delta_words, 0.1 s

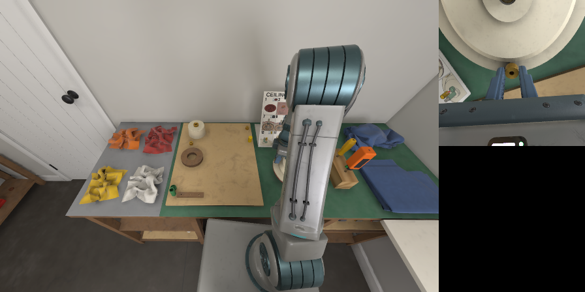R 277 628 446, 0 100 0, -30 0 -96, 21. Base. Camera 716, 0 77 64, 100 0 0

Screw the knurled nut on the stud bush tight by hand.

R left 1 cw 21 close 4 B500500500
